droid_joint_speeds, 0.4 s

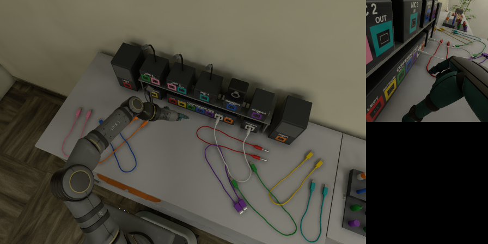R joints -64 51 -60 89 -6 48 131, 584 62 68, 55 -4 -84, -8 -100 -1, 61, tips 13 -11 103, 12 89 104, 5 36 62. Torso joints 496. Base. Camera 157 -150 1000, 39 17 -91, 37 -93 -1

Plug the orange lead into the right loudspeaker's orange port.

[-0.32, 0.08, -0.09, 0.03, 0.03, 0.23, 0.36, 0.48, 0.000, 0.035, 0.003, 0.000, -0.033, 0.003, 0.000, 0.000, 0.000, 0.000, 0.000, 0.000, 0.000]
